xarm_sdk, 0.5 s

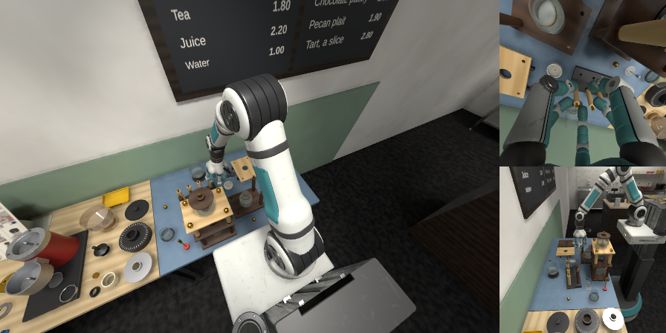R 528 99 240, 0 12 -99, 46 88 11, 37, tips 0 -27 147, 25 -8 146, 15 21 147, -16 22 147, -25 -8 147. Base. Head -25 52. Camera 11 156 972, 56 -26 -79, -42 -91 0
arm.set_servo_cartesian([528.0, 98.9, 239.6, 173.7, -3.3, 152.8])
arm.set_gripper_position(201)
arm.move_thumb(0.0, -26.9, 146.6)
arm.move_index(25.1, -8.1, 146.3)
arm.move_middle(15.4, 21.4, 146.7)
arm.move_ring(-15.8, 21.6, 146.7)
arm.move_little(-25.2, -8.4, 146.6)
base.move(0.0, 0.0, 0.0)
head.move(-25.0, 52.0)

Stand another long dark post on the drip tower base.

arm.set_servo_cartesian([546.6, 206.3, 238.9, 168.7, -1.6, 171.5])
arm.set_gripper_position(202)
arm.move_thumb(0.0, -26.9, 146.2)
arm.move_index(25.3, -8.3, 145.8)
arm.move_middle(15.1, 21.0, 146.0)
arm.move_ring(-16.0, 21.3, 146.5)
arm.move_little(-25.0, -8.3, 146.6)
base.move(0.0, 0.2, 0.0)
